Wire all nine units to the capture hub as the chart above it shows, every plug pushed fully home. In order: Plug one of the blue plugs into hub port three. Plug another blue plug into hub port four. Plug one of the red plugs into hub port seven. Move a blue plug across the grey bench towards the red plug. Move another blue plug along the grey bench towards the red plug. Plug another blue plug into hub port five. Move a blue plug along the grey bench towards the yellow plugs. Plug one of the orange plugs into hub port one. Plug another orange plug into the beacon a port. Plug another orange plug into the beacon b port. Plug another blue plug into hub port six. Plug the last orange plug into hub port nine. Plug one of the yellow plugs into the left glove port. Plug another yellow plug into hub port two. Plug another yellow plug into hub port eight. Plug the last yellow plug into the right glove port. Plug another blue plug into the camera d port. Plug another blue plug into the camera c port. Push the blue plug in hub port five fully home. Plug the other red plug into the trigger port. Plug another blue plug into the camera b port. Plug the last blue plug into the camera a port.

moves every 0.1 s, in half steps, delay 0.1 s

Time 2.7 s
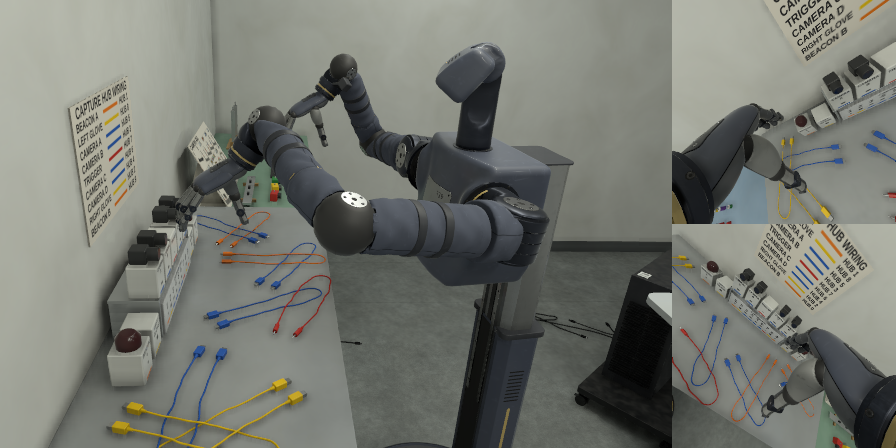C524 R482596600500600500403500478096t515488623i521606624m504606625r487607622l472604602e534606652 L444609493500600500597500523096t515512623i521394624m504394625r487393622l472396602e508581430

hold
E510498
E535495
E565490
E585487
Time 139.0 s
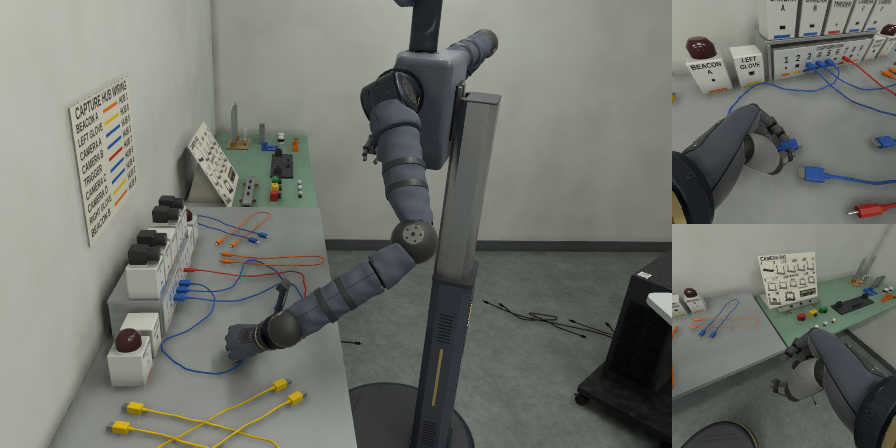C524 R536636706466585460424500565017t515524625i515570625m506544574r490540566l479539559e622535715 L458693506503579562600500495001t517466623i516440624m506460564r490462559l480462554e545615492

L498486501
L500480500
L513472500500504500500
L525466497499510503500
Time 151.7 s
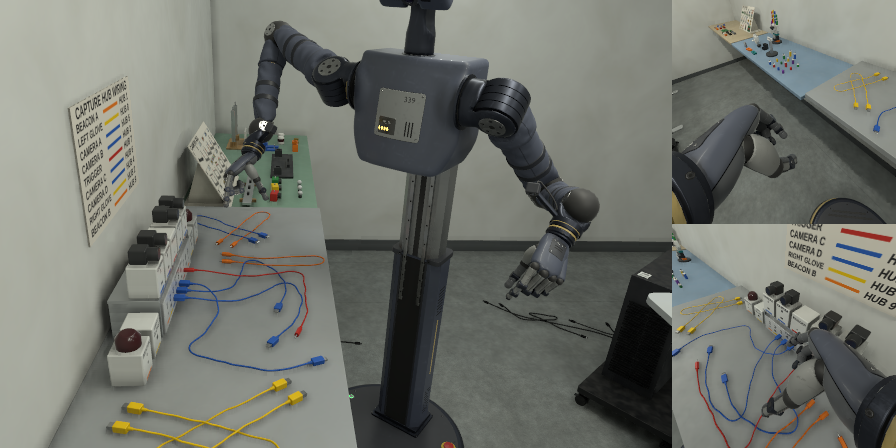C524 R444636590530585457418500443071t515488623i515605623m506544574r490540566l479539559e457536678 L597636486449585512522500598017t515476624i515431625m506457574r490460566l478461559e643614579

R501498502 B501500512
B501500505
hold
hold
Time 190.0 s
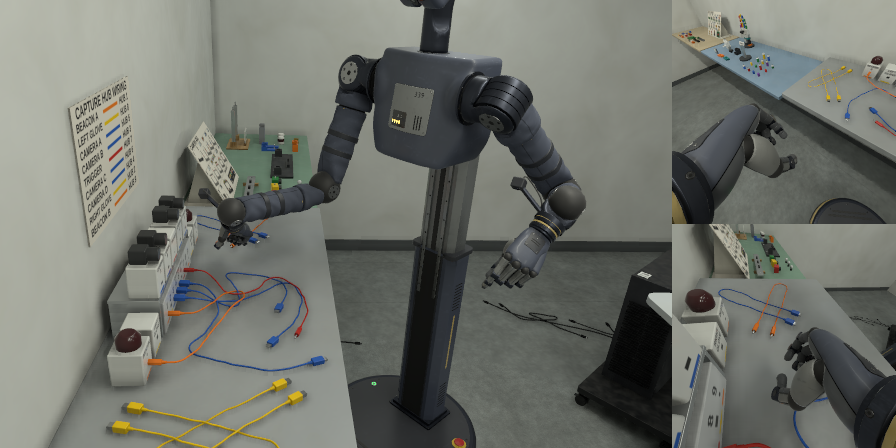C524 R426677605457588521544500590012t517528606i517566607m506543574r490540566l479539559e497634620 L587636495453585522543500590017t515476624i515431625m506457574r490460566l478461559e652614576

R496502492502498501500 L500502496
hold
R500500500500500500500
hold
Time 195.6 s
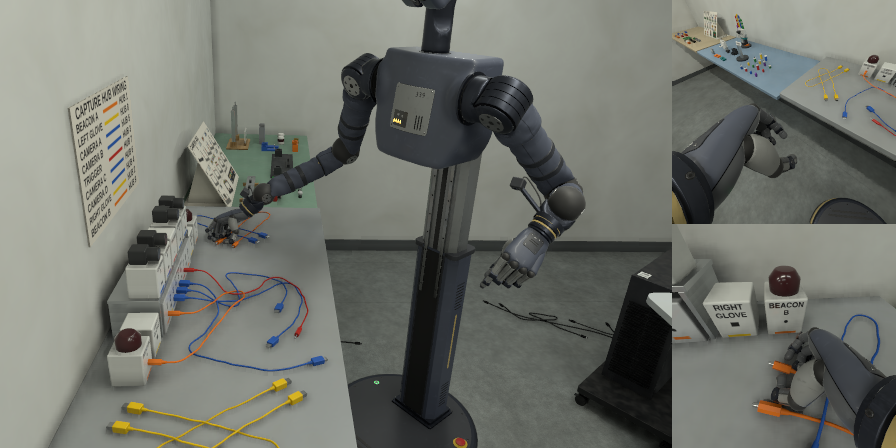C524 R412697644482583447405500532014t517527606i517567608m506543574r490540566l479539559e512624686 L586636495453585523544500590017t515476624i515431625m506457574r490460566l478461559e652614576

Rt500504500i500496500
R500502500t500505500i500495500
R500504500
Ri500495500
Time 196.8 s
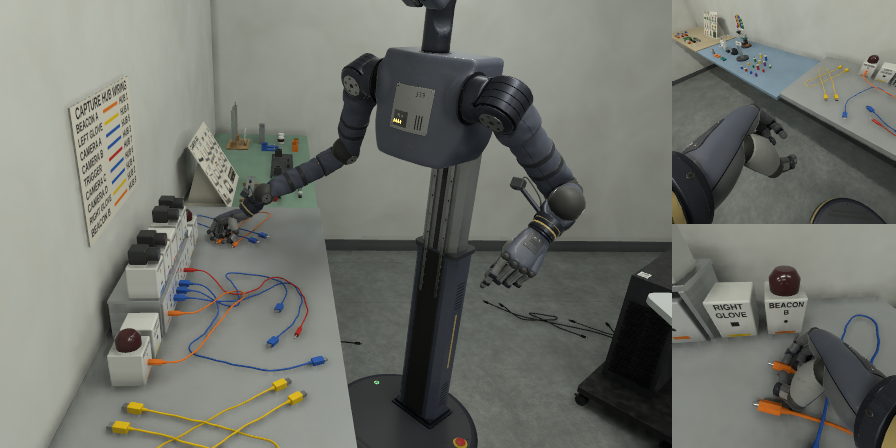C524 R412697644482583447405500532002t518533606i520557608m506543573r490540565l479539559e513624685 L586636495453585523544500590017t515476624i515431625m506457574r490460566l478461559e652614576

Rm500500497r500500497l501500497
R503502499505502498500t504523486m500500497r500500497
R503502499512502496500m500500497r500500497l500500498
R500502500510500495500i504479485m500500497r500500497l500500498
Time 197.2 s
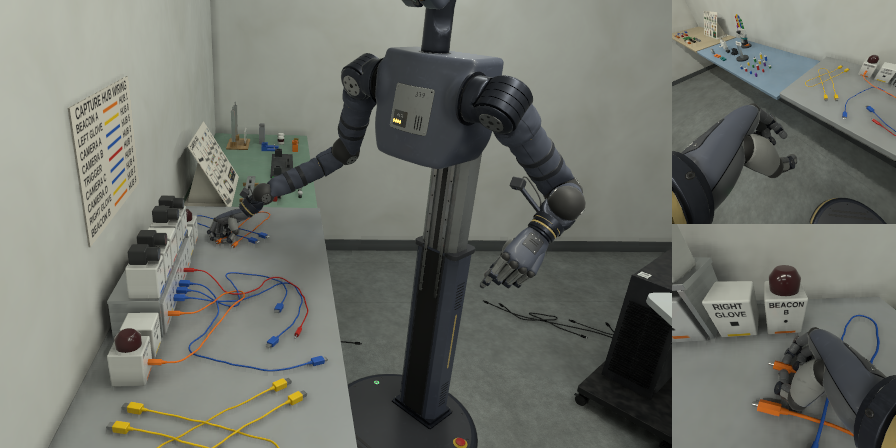C524 R412697644482584449405500532000t517535605i519556607m506543569r490540562l479540556e513624684 L586636496453585523544500590017t515476624i515431625m506457574r490460566l478461559e652614576

hold
Rm500500497r500501497l500501498
hold
hold
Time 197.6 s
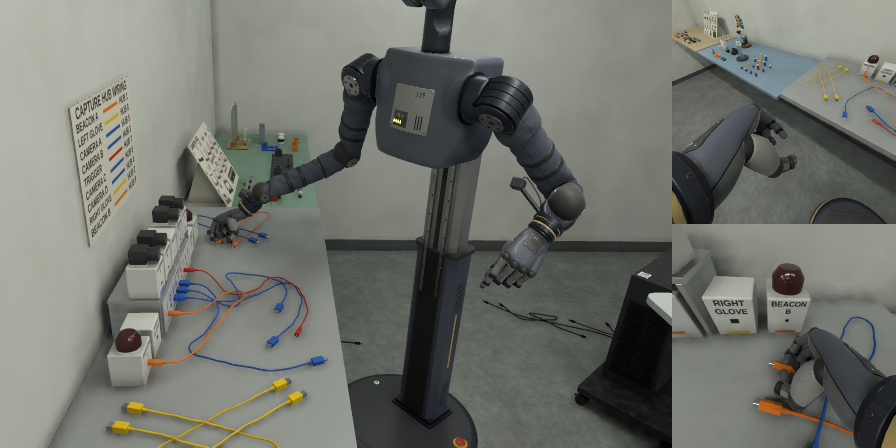C524 R412697644484587453405500532000t517535606i519556607m506543566r490540559l479540553e514626683 L586636495453585523544500590017t515476624i515431625m506457574r490460566l478461559e652614576

Rm500501498r500501499l500501498
Rm499497499r500497501l502497502
Rl502497502
hold
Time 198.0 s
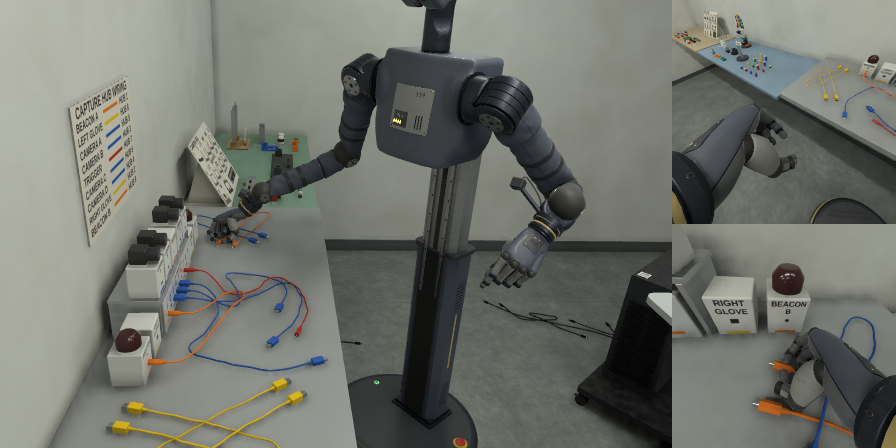C524 R412697644484587452405500532000t517535606i519556607m506543564r490541557l479540552e514626683 L586636495453585523544500590017t515476624i515431625m506457574r490460566l478461559e652614576

hold
hold
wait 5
R500498500
R500494500
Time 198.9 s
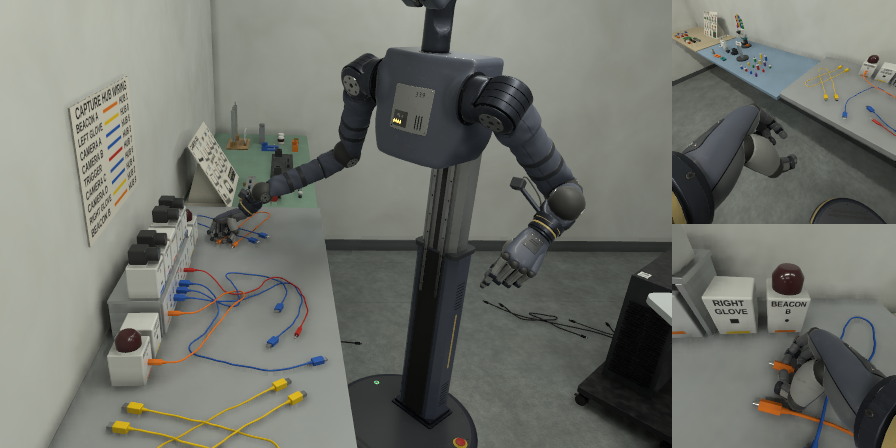C524 R412697644484587452405500532000t517535606i519556607m506540564r490538559l480538554e514626683 L586636495453585523544500590017t515476624i515431625m506457574r490460566l478461559e652614576

R500486500
R500478500
R501468498502502501500e508496507
R501460496503506499500
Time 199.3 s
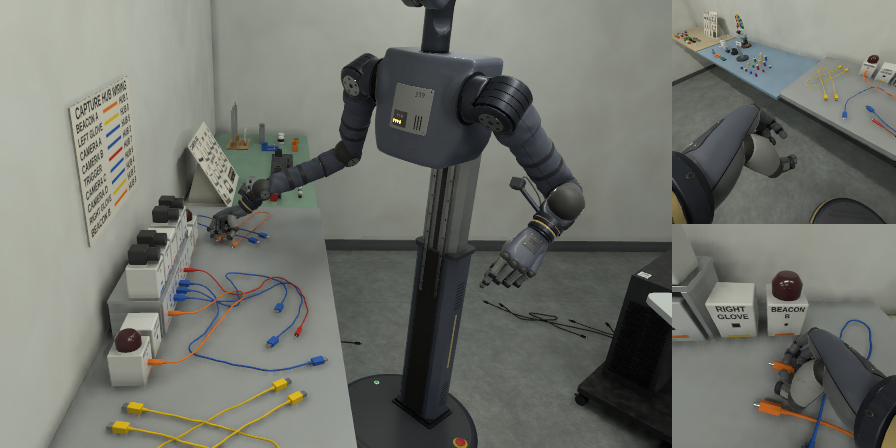C524 R412693644484587453405500532000t517535606i519556607m506540564r490538559l480538554e515625684 L586636496453585523544500590017t515476624i515431625m506457574r490460566l478461559e652614576

R503462492507514494500
R503468491510522491500
R502472490512526490500
R502476490513530488500
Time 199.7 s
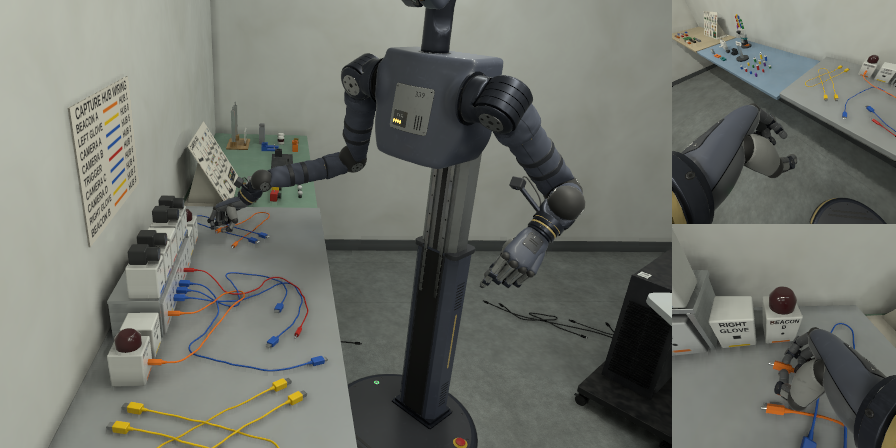C524 R413685643483590460410502544000t517535606i519556607m506540564r490538559l480538554e519628679 L586636496453585523544500590017t515476624i515431625m506457574r490460566l478461559e652614576

R501478492511532487500
R502480494509532488500
R504484495506532489500
R502486494506532489500e483514453
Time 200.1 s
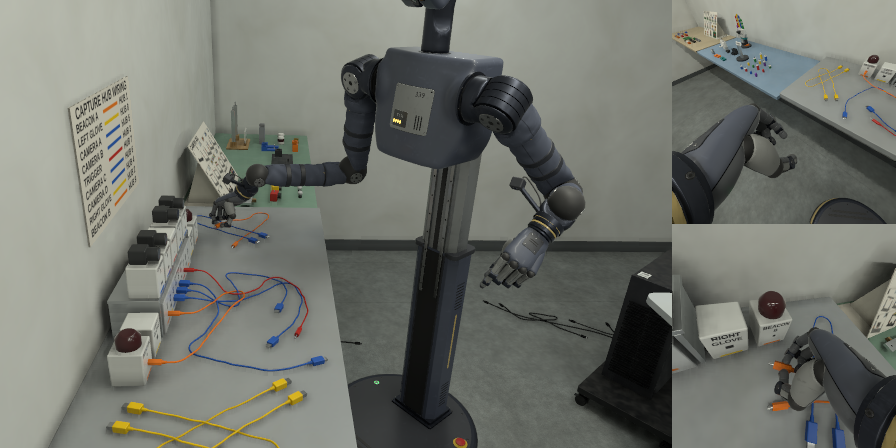C524 R413681642483594471424506565000t517535606i519556607m506540564r490538559l480538554e519634666 L586636495453585523544500590017t515476624i515431625m506457574r490460566l478461559e652614576

R501488496505534491500e477508470
R501492498502534494500e476502485
R500496500501534498500e477500492
R499498502500534500500e480500490
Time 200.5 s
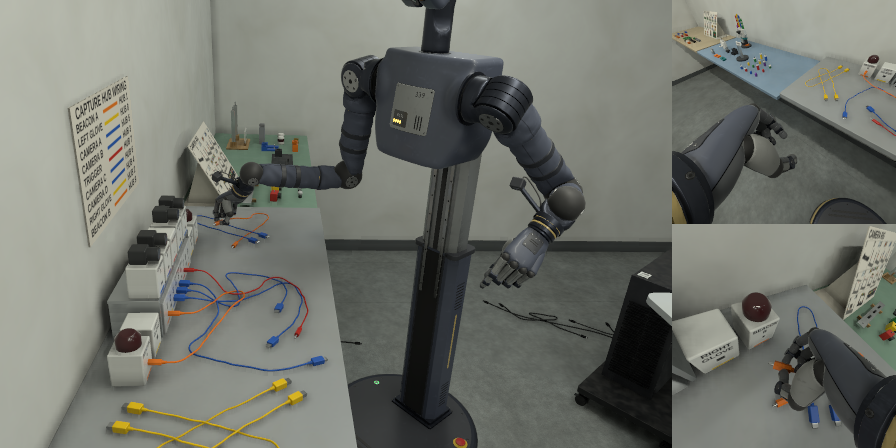C524 R414679642481596478444508582000t517535606i519556607m506540564r490538559l480538554e515636659 L586636495453585523544500590017t515476624i515431625m506457574r490460566l478461559e652614576

R500502504500534504500
R500506504499532508500e493502485
R498510506500530513500e492500497
R495512509501530515500e495502492
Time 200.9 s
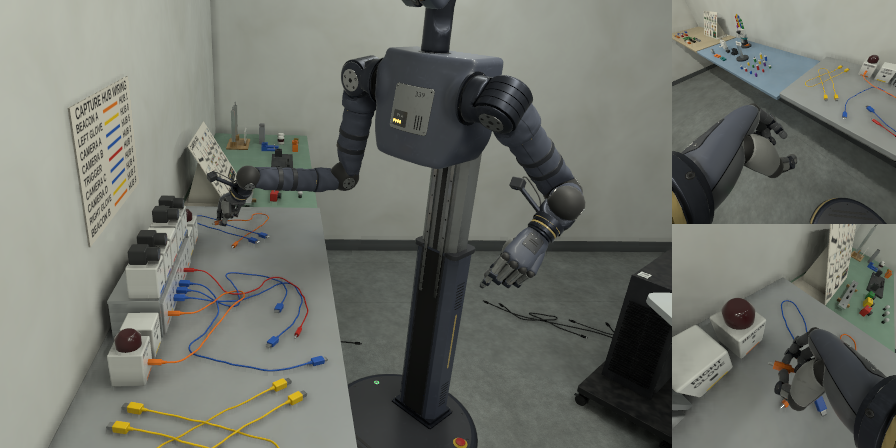C524 R413679643471594483466506594000t517535606i519556607m506540564r490538559l480538554e512636656 L586636495453585523544500590017t515476624i515431625m506457574r490460566l478461559e652614576

R490518509502528518500e495502492
R486522510503526520500e491498497
R479526511503520520500e486498493
R471532510503514516500e480500484
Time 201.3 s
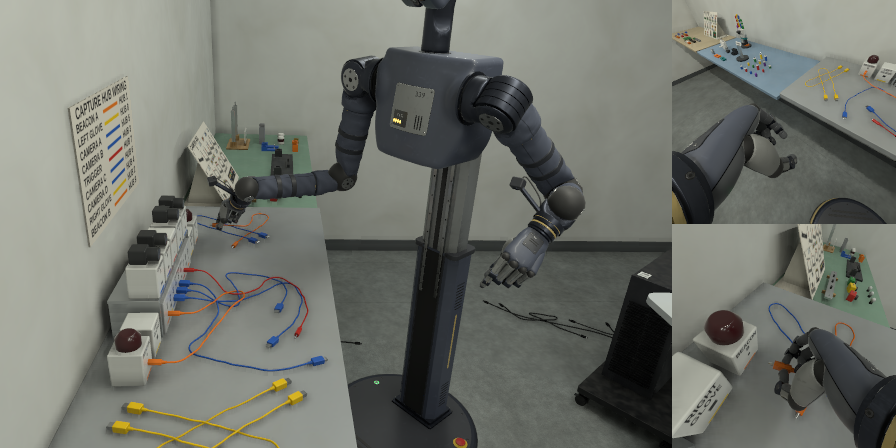C524 R410683645455589493486501599000t517535606i519556607m506540564r490538559l480538554e510637655 L586636496453585523544500590017t515476624i515431625m506457574r490460566l478461559e652614576

R466530506502508507500e470500483
R465524502
R478512501
R495502502
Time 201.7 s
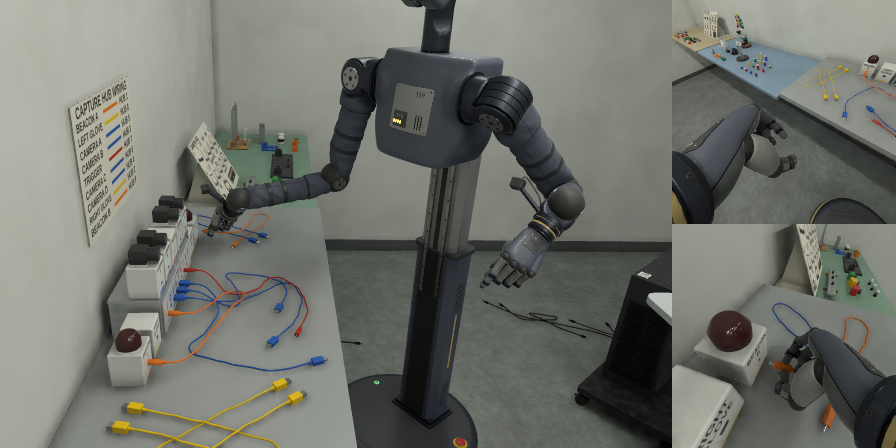C524 R403689647451587496491500600000t517535606i519556608m506540564r490538559l480538554e504636651 L586636495453585523544500590017t515476624i515431625m506457574r490460566l478461559e652614576

hold
hold
R500500500
hold
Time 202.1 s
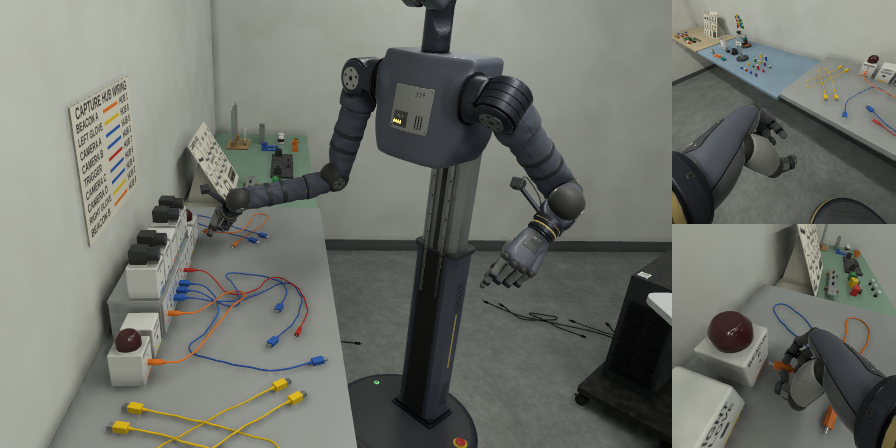C524 R403689647451587496491500600000t517535606i519556608m506540564r490538559l480538554e504636651 L586636496453585523544500590017t515476624i515431625m506457574r490460566l478461559e652614576

hold
R500500500499500502500
R496500499500502500500
R487502495501508498500
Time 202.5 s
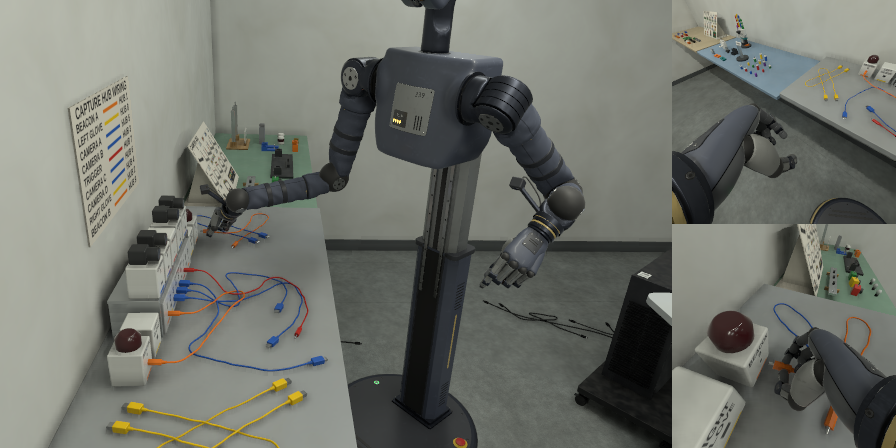C524 R402690647450587496491500600000t517535606i519556608m506540564r490538559l480538554e504636651 L586636496453585523544500590017t515476624i515431625m506457574r490460566l478461559e652614576

R482502496501508498500
R488502498
R492502499
R492500499
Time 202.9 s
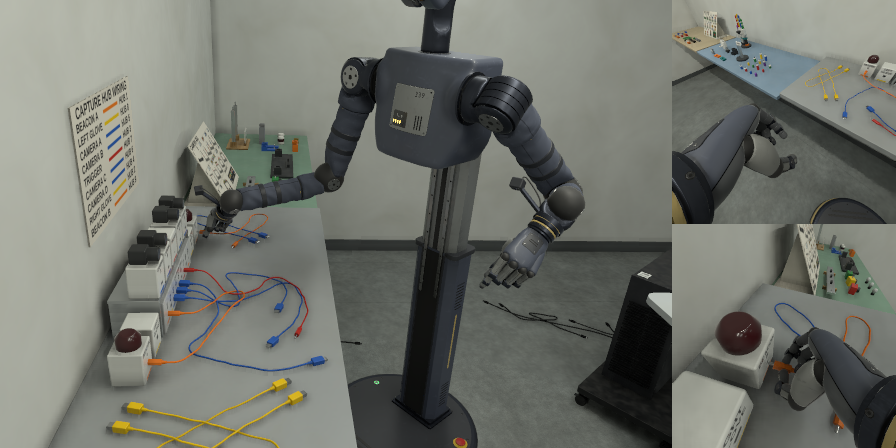C524 R399690646451587498495499600000t517535606i519556608m506540564r490538559l480538554e500636648 L586636495453585523544500590017t515476624i515431625m506457574r490460566l478461559e652614576

R492498499
R490498498500502500500
R489498496
hold
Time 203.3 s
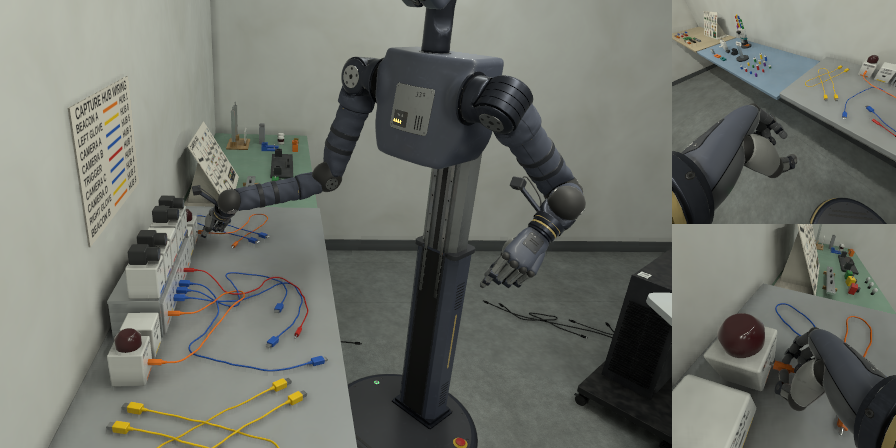C524 R398690647451587498496499600000t516535606i519556608m506540564r490538559l480538554e498635647 L586636496453585523544500590017t515476624i515431625m506457574r490460566l478461559e652614576

hold
hold
hold
hold
R493496495
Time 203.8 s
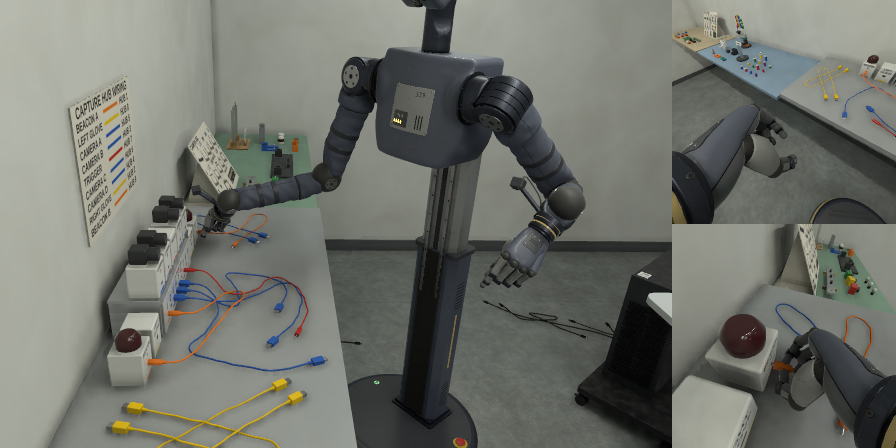C524 R398690646451587499496499600000t516535606i519556608m506540564r490538559l480538554e498635647 L586636496453585523544500590017t515476624i515431625m506457574r490460566l478461559e652614576

R493494495
R489494494499500502500
R486496493499502502500
R484496492500504500500
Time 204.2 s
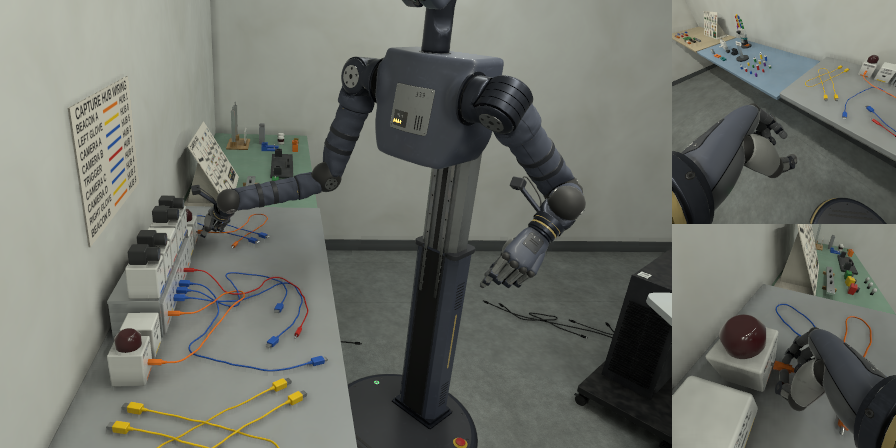C524 R398690646451587499496499600000t516535606i519556608m506540564r490538559l480538554e497635647 L586636496453585523544500590017t515476624i515431625m506457574r490460566l478461559e652614576

R484496492
R481496493
R483496494499500502500
hold
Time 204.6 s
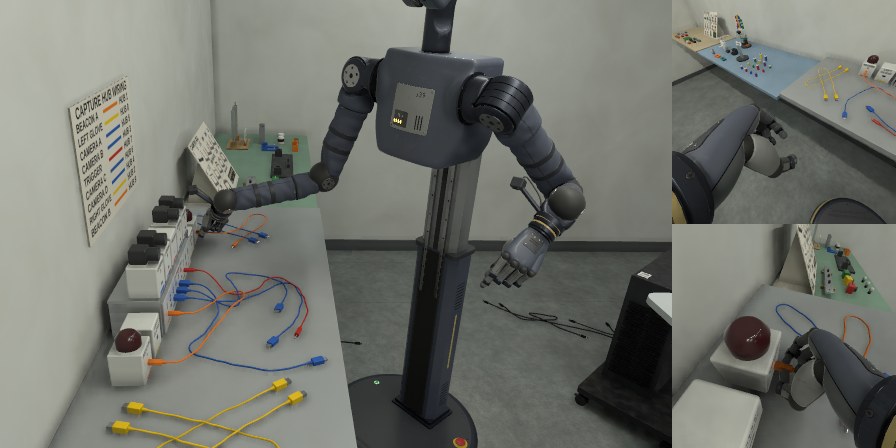C524 R397690646452588500499499600000t515535606i519557608m506540564r490538559l480538554e495635645 L586636496453585523544500590017t515476624i515431625m506457574r490460566l478461559e652614576

hold
hold
hold
R491496495500494500500t503512494i502488493l500500501
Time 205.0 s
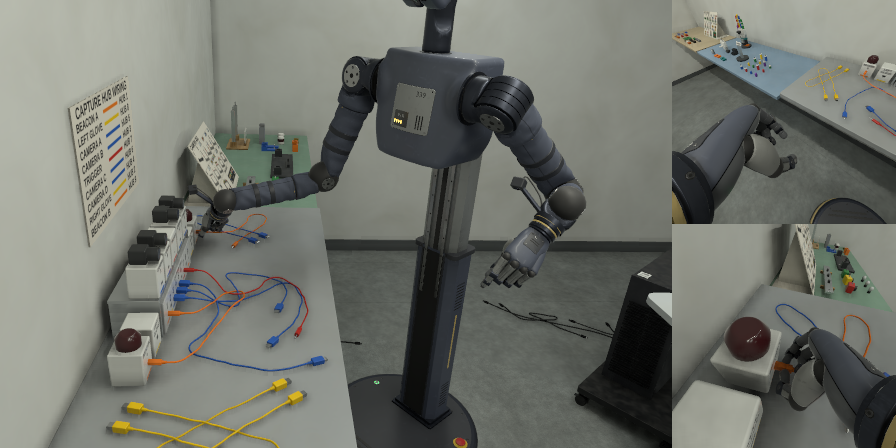C524 R396690646451587500499500600000t515535606i519557608m506540564r490538559l480538554e495634645 L587636496453585523544500590017t515476624i515431625m506457574r490460566l478461559e652614576

R499498497500492500500t501500500i500499500l500500501
Rt499498500i499501500l501500500
R497496497t499497500i498502499l501500500
R501492498t499496500i499502499
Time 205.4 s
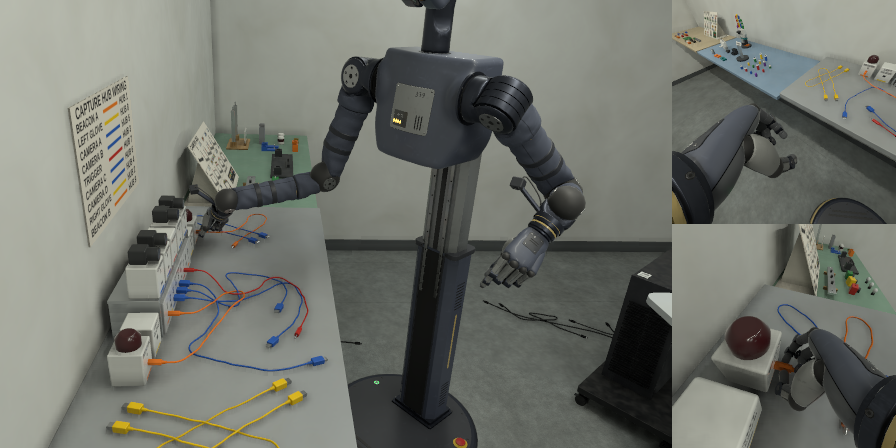C524 R397689646451587498496500600001t515534606i519559609m506540564r490538559l479538554e497635646 L586636496453585523544500590017t515476624i515431625m506457574r490460566l478461559e652614576

R504484500t500493500i499507499m500501503r500500501l500500501
R515472501t501496500i498507499m501501505r500500502
R526460503t502498500i499505500m501500506r500501505l500501504
R539454504m501501506r500501504e538506525
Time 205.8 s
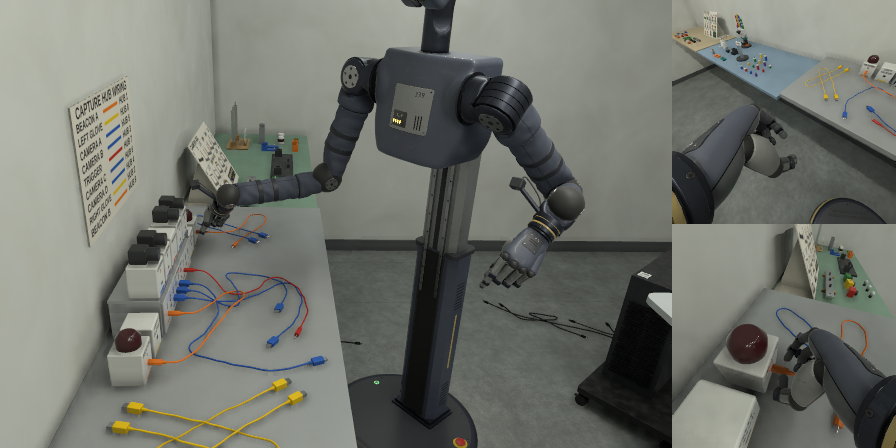C524 R399684646451587498496500600011t516528606i518566607m506541567r490538560l479538555e498635647 L586636495453585523544500590017t515476624i515431625m506457574r490460566l478461559e652614576

R545456504m500502505
R529472502m500502504r500501501
R510492502r500501501l500500501
Rm500501501r500501501
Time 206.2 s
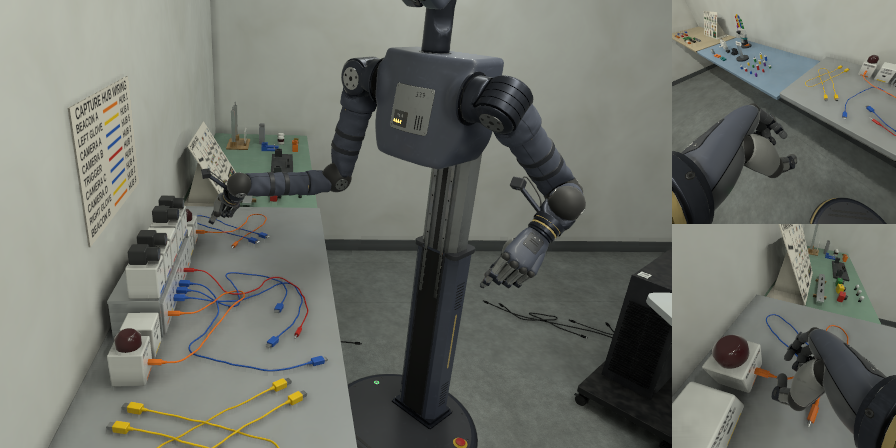C524 R406676647451587498496500600012t517528606i518566608m506543573r490539564l479539558e506636651 L586636496453585523544500590017t515476624i515431625m506457574r490460566l478461559e652614576

Rr500501501
Rr500501501l500501501
hold
Rt501499502i500501502r500500501
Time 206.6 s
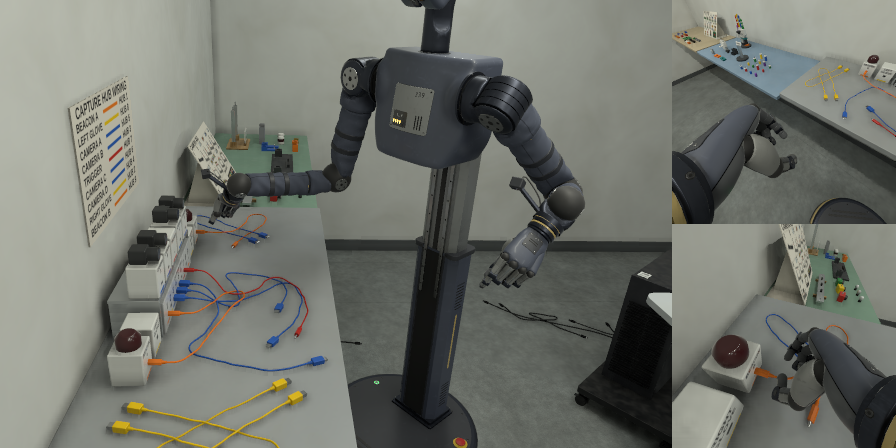C524 R406677647451587498496500600012t517528606i518566608m506543574r490540565l479539559e506636651 L586636495453585523544500590017t515476624i515431625m506457574r490460566l478461559e652614576

Rt501494509i498509511
Rt502480517i497523517
Rt501470516i498531513
Rt499469508i500525505
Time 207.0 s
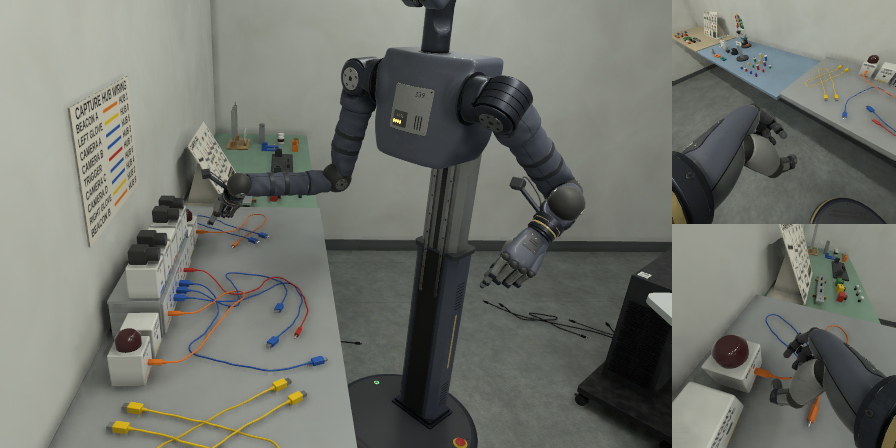C524 R406677647451587498496500600033t519516620i515583623m506544574r490540566l479539560e506636651 L586636495453585523544500590017t515476624i515431625m506457574r490460566l478461559e652614576

Rt497478501i501514500
Ri501507499
Rt498496499i500504499
hold
Rt499499500
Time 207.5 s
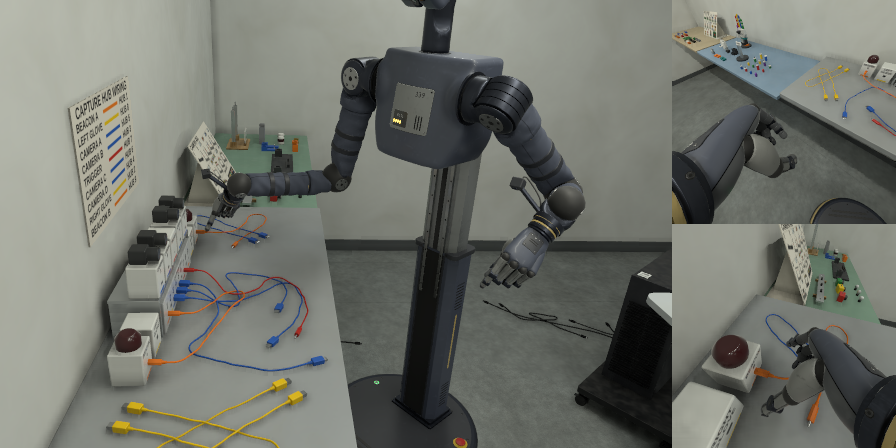C524 R406677647451587498496500600071t516488623i515605624m506544574r490540566l479539560e506636651 L586636495453585523544500590017t515476624i515431625m506457574r490460566l478461559e652614576

R507494498499494502500t500512501i500492501
R521486495496484500500t500516501i500489501
R527484495492474497500t500514501i500488501
R522488498490464498500i500486500
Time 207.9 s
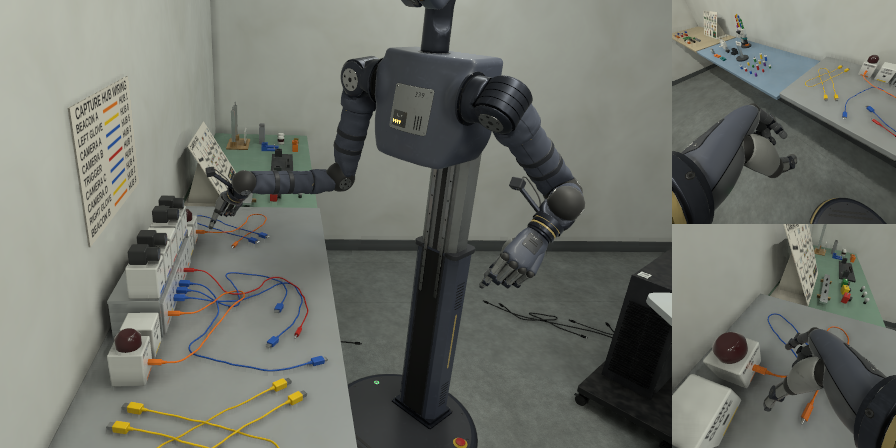C524 R409675646452587492488502599056t515499624i515596625m506544574r490540566l479539560e509637654 L586636495453585523544500590017t515476624i515431625m506457574r490460566l478461559e652614576

R514494497488456498500i500486501
R510496497487452495500t500501498i500487500e521476576
R508496496488450493500t500508499i500488500e513468581
R506496496489450494500t500511500i500488500
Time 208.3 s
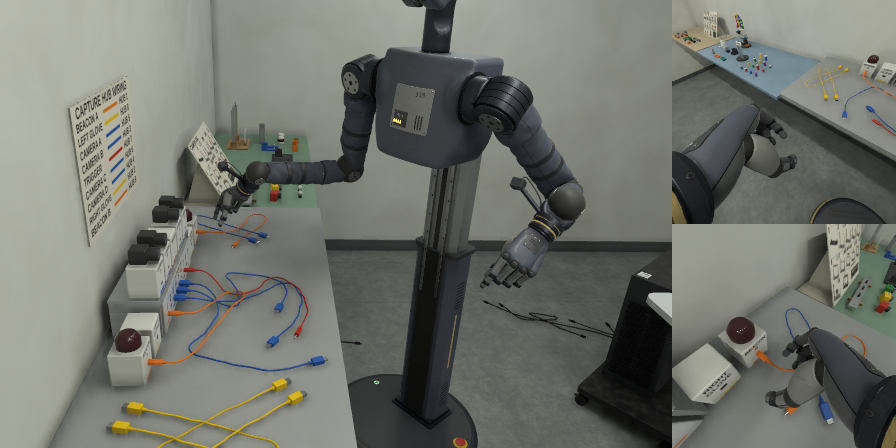C524 R412674644461587470455511589042t515505625i515580626m506544574r490540566l479539560e516633668 L586636495453585523544500590017t515476624i515431625m506457574r490460566l478461559e652614576

R506496496489452494500t500511500i500495500
R506498496490452492500t500511500i500495500e486452578
R505498498492450493500t500510500
R503500497494450493500t500501499i500495499
